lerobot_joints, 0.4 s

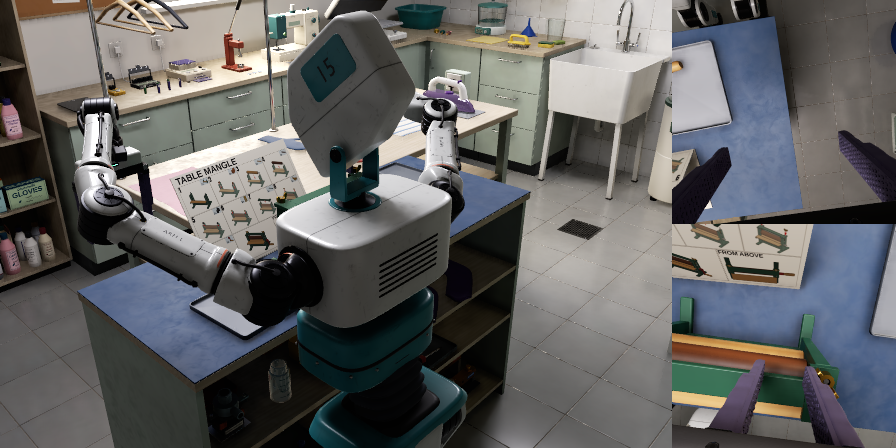R joints 124 52 -114 70 -72 101 16, 512 -413 230, -1 0 -100, -1 -100 0, 46. L joints 118 33 -96 64 107 -109 33, 537 257 289, 0 0 -100, 0 100 0, 128. Torso joints 396. Base. Camera -725 835 922, 64 -63 -44, -71 -71 -2
{"right_j1.pos": 123.6, "right_j2.pos": 51.6, "right_j3.pos": -113.5, "right_j4.pos": 69.6, "right_j5.pos": -72.0, "right_j6.pos": 101.0, "right_j7.pos": 15.7, "right_grip.pos": 36, "left_j1.pos": 118.1, "left_j2.pos": 33.1, "left_j3.pos": -96.0, "left_j4.pos": 64.2, "left_j5.pos": 107.5, "left_j6.pos": -108.6, "left_j7.pos": 32.8, "left_grip.pos": 100, "t1.pos": 396.1, "forward.pos": 0.0, "left.pos": 0.0, "turn_left.pos": 0.0}

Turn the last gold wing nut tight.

{"right_j1.pos": 121.0, "right_j2.pos": 48.5, "right_j3.pos": -113.3, "right_j4.pos": 58.8, "right_j5.pos": -73.0, "right_j6.pos": 101.1, "right_j7.pos": 7.9, "right_grip.pos": 36, "left_j1.pos": 118.1, "left_j2.pos": 33.0, "left_j3.pos": -96.0, "left_j4.pos": 64.0, "left_j5.pos": 107.5, "left_j6.pos": -108.6, "left_j7.pos": 32.8, "left_grip.pos": 100, "t1.pos": 396.1, "forward.pos": 0.1, "left.pos": 0.0, "turn_left.pos": 0.0}
